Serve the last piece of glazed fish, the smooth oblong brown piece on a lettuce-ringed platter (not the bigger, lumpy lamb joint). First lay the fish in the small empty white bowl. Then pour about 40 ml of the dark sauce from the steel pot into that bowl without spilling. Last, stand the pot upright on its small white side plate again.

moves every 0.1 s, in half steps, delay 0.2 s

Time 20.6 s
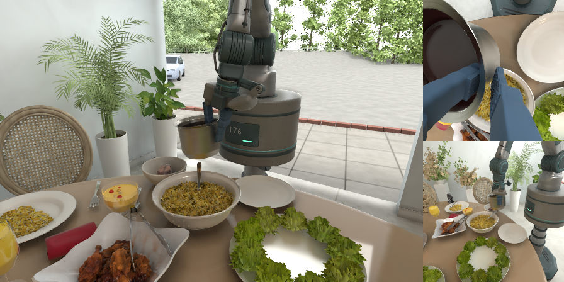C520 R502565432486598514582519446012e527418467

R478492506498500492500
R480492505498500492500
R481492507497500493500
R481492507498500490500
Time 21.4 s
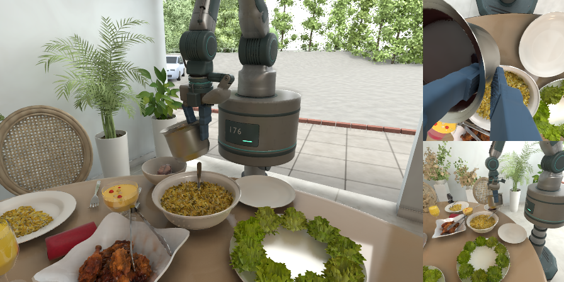C520 R494565434504600507584501446012e517418471

R487494506498500490500
R487494506498500490500
R486492504497500493500
R489492505497500495500
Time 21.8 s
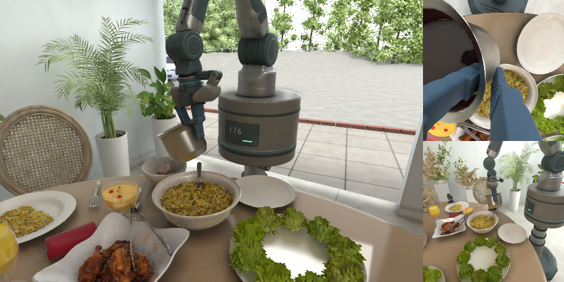C520 R490565434513599503583491446012e512419473

hold
R499494503
hold
R501492502501500502500
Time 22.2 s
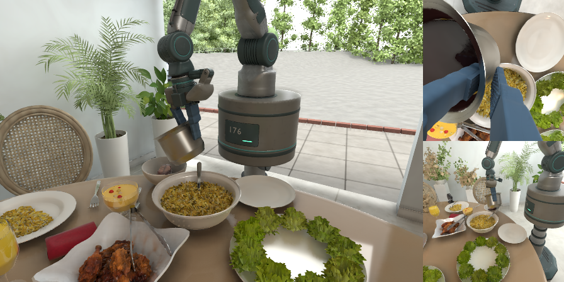C520 R488565435518598501583485446012e509420474

R501492502
hold
hold
hold
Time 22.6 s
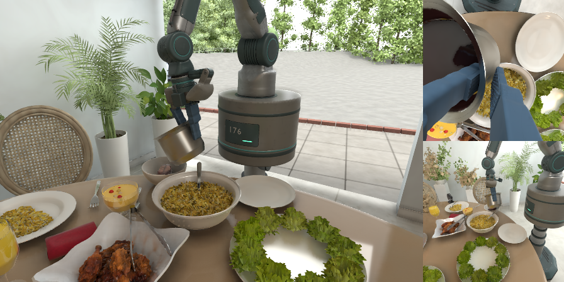C520 R488565435519598500583485446012e508420474

hold
R503494503
hold
hold
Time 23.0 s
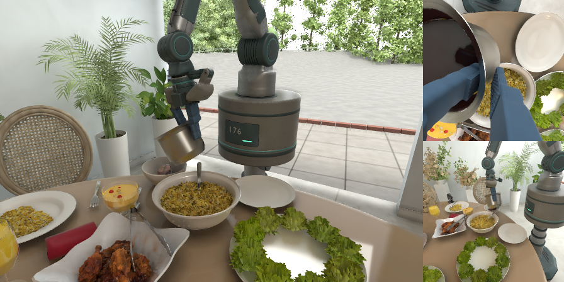C520 R488565435518598500583485446012e508420474

hold
hold
hold
hold
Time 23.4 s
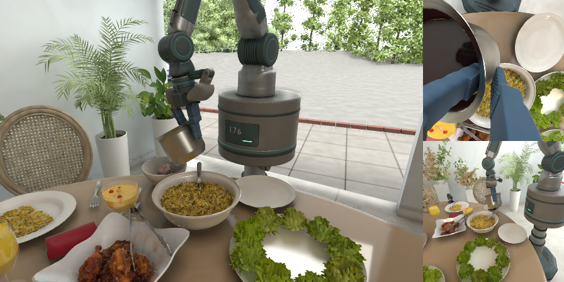C520 R489565435518598500583485446012e508420474

hold
hold
hold
hold
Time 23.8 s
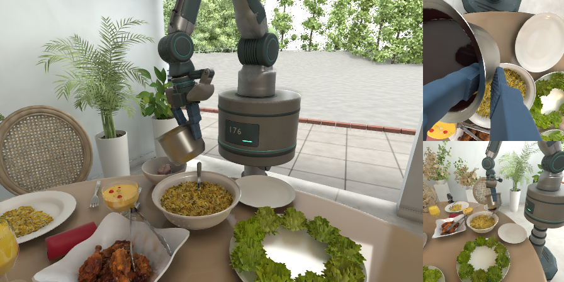C520 R489565435518598500583485446012e508420474

hold
R501490502502500499500
R501488502501500497500
R499486503499500498500
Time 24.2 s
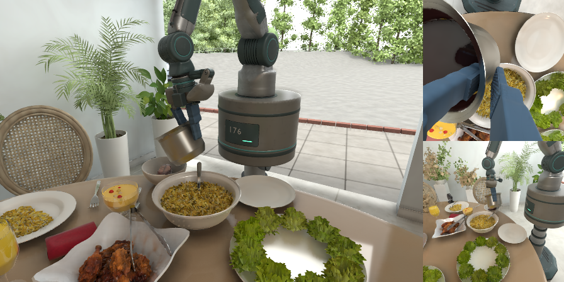C520 R489565435519598500583484446012e508420474

R499486503499500498500
R499484503500500496500
R499486503500500496500
R496486502499500498500
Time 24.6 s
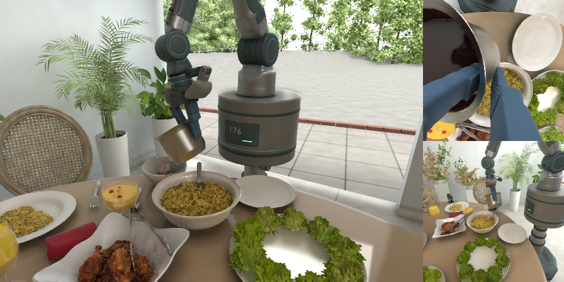C520 R489563435524597499582479446012e507420475

R499488503499500498500
hold
hold
hold
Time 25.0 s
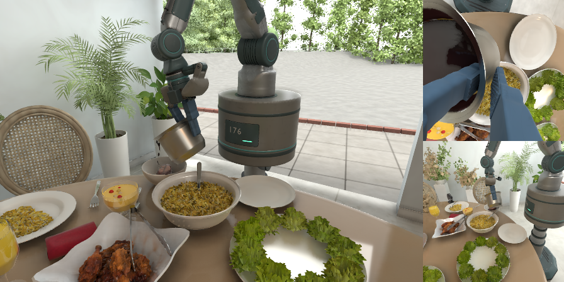C520 R488562435527596497581476447012e506420476

hold
hold
hold
hold
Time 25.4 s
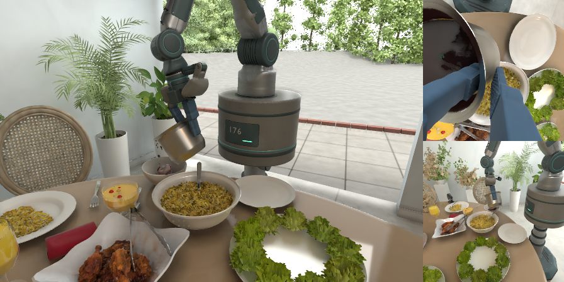C520 R488562435527596497581476447012e506420476

hold
hold
hold
hold
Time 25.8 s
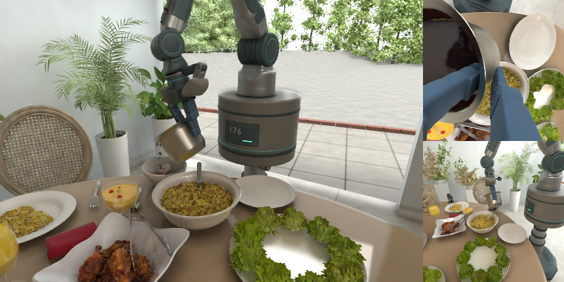C520 R488562435527596497581476447012e506420476

hold
hold
hold
hold
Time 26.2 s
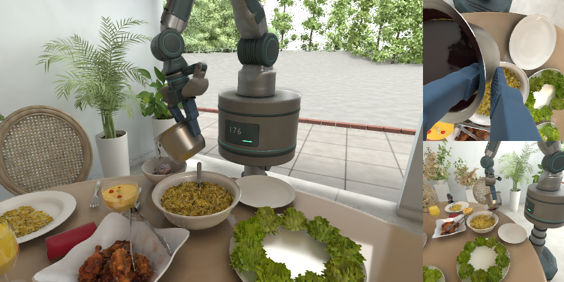C520 R488562435527596497581476447012e506420476

hold
hold
hold
hold
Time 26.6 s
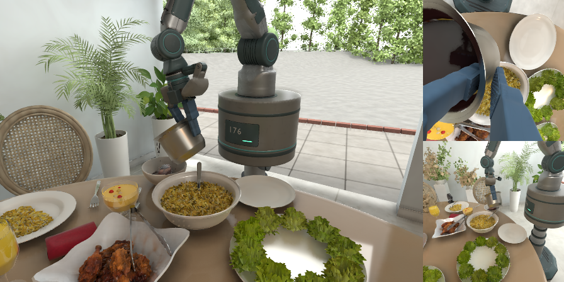C520 R488562435527596497581476447012e506420476

hold
R501494502502500504500
R501496502503500505500
R503498501503500507500
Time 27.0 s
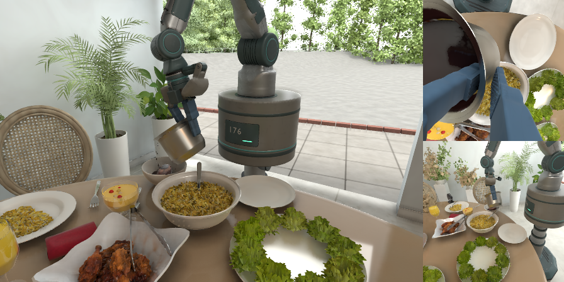C520 R488562435526596497581476447012e506420476

R503498501503500507500
R503498501503500507500
R503496501503500507500
hold
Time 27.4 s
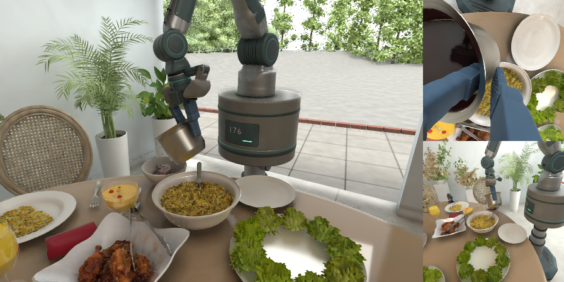C520 R488563435523597498582480446012e507420475

R501494502
hold
hold
hold
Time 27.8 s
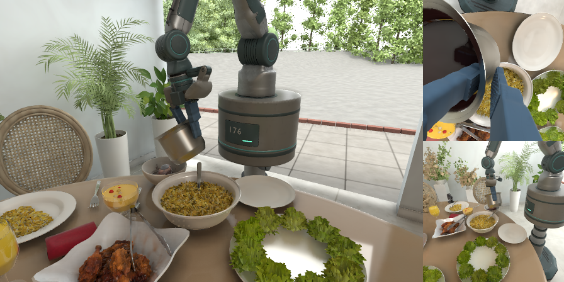C520 R489564435522598499582481446012e508420475

hold
hold
hold
hold
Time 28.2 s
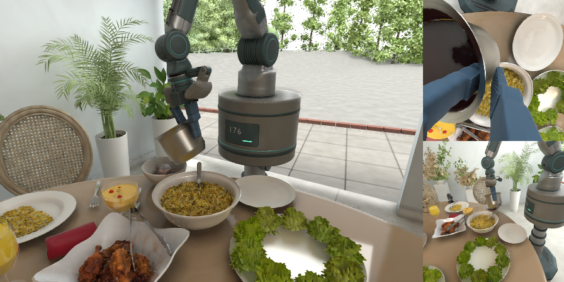C520 R489564435522598499582481446012e508420475

hold
hold
hold
hold
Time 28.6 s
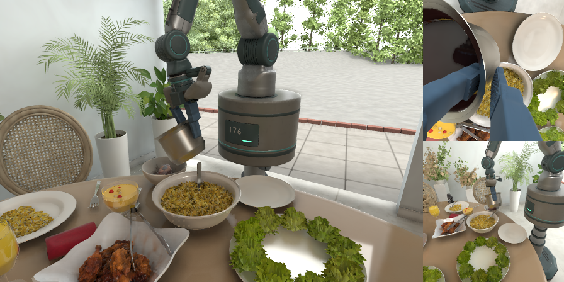C520 R489564435522598499582481446012e508420475

hold
hold
hold
hold
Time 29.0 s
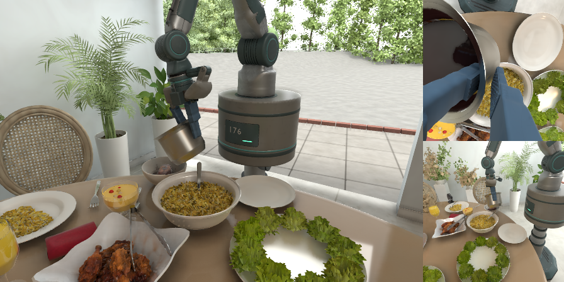C520 R489564435522598499582481446012e508420475

hold
hold
hold
hold
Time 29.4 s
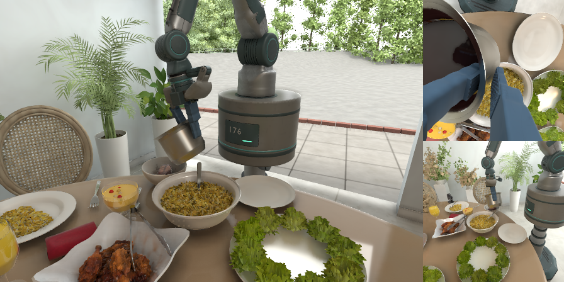C520 R489564435522598499582481446012e508420475

hold
hold
hold
hold
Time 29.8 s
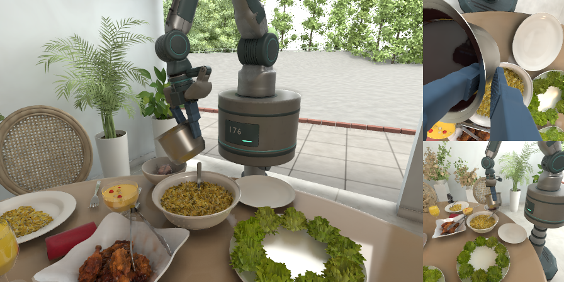C520 R489564435522598499582481446012e508420475

hold
hold
hold
hold
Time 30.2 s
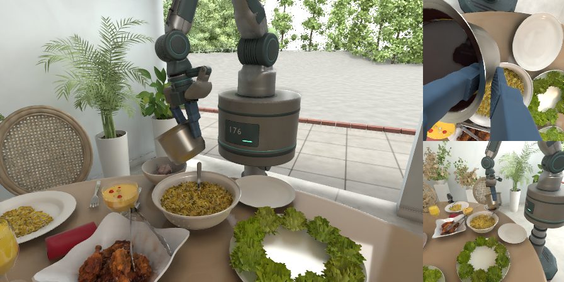C520 R489564435522598499582481446012e508420475

hold
hold
hold
hold
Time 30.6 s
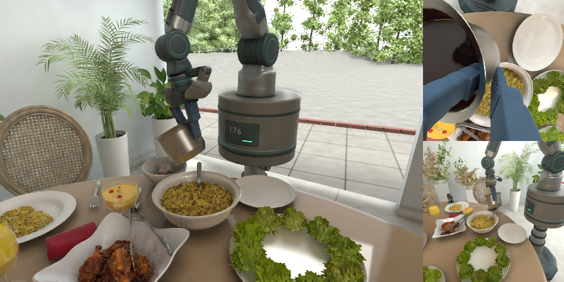C520 R489564435522598499582481446012e508420475

hold
hold
hold
hold
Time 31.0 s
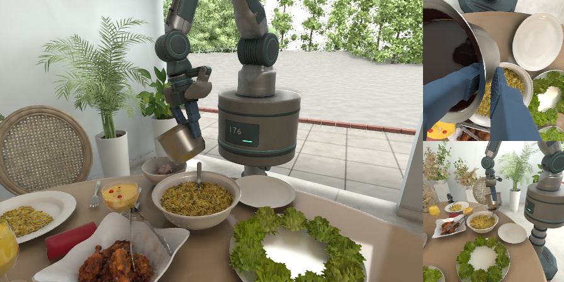C520 R489564435522598499582481446012e508420475

hold
hold
hold
hold
